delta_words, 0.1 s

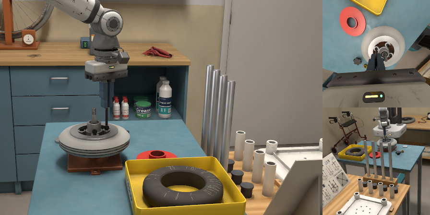R -140 360 1161, 0 100 0, -75 0 -66, 5. Base. Camera 534, 1 30 95, 100 -4 0

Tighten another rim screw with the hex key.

R right 0 ccw 30 close 5
